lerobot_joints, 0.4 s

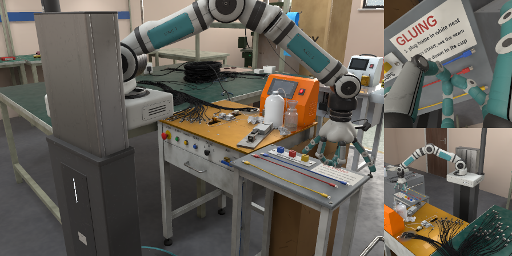R joints 59 57 72 0 51 121, 399 -563 829, 0 0 -100, -100 0 0, 4, tips 0 -7 132, 103 -33 137, 8 10 132, -6 8 132, -103 -33 137. Torso joints 674. Base. Camera -571 -832 1277, 71 62 -33, 66 -75 -1
{"j1.pos": 59.0, "j2.pos": 56.6, "j3.pos": 72.1, "j4.pos": 0.2, "j5.pos": 51.4, "j6.pos": 120.7, "grip.pos": 2, "thumb_x.pos": 0.0, "thumb_y.pos": -7.0, "thumb_z.pos": 131.7, "index_x.pos": 102.6, "index_y.pos": -33.4, "index_z.pos": 137.4, "middle_x.pos": 8.0, "middle_y.pos": 10.4, "middle_z.pos": 131.9, "ring_x.pos": -5.9, "ring_y.pos": 7.7, "ring_z.pos": 132.3, "little_x.pos": -103.5, "little_y.pos": -33.4, "little_z.pos": 137.2, "t1.pos": 674.4, "forward.pos": 0.0, "left.pos": 0.0, "turn_left.pos": 0.0}

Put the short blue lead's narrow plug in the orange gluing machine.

{"j1.pos": 59.1, "j2.pos": 58.1, "j3.pos": 71.8, "j4.pos": 0.8, "j5.pos": 51.2, "j6.pos": 123.4, "grip.pos": 10, "thumb_x.pos": 0.0, "thumb_y.pos": -16.3, "thumb_z.pos": 133.0, "index_x.pos": 112.6, "index_y.pos": -36.4, "index_z.pos": 129.4, "middle_x.pos": 9.0, "middle_y.pos": 12.8, "middle_z.pos": 132.8, "ring_x.pos": -9.4, "ring_y.pos": 13.1, "ring_z.pos": 132.7, "little_x.pos": -112.5, "little_y.pos": -36.4, "little_z.pos": 128.8, "t1.pos": 674.4, "forward.pos": -0.1, "left.pos": -0.1, "turn_left.pos": 0.0}
